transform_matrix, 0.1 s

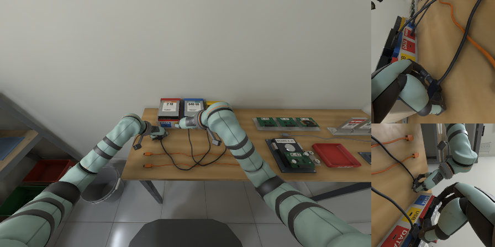R 504 -6 948, 62 -1 -79, 1 100 0, 21, tips 13 16 91, 14 62 92, 5 36 62. L 531 131 819, 23 8 -97, -35 94 -1, 12, tips 14 -21 90, 15 -55 91, 5 -37 62. Base. Head 0 40. Camera 154 0 1349, 67 0 -74, 0 -100 0
right matrix: -0.788 0.009 0.615 0.504 0.005 1.000 -0.009 -0.006 -0.615 -0.004 -0.788 0.948; gripper: 0.021; thumb: 0.013 0.016 0.091; index: 0.014 0.062 0.092; middle: 0.005 0.036 0.062
left matrix: -0.909 -0.348 0.228 0.531 -0.339 0.938 0.079 0.131 -0.241 -0.005 -0.970 0.819; gripper: 0.012; thumb: 0.014 -0.021 0.090; index: 0.015 -0.055 0.091; middle: 0.005 -0.037 0.062
base: 0.000 0.000 0.000
head: -0.001 0.691

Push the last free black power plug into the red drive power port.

right matrix: -0.788 0.009 0.615 0.504 0.005 1.000 -0.009 -0.005 -0.615 -0.004 -0.788 0.948; thumb: 0.013 0.015 0.091
left matrix: -0.909 -0.348 0.228 0.531 -0.339 0.937 0.079 0.131 -0.241 -0.005 -0.970 0.818; gripper: 0.000; thumb: 0.015 -0.030 0.087; index: 0.016 -0.047 0.088; middle: 0.005 -0.037 0.059
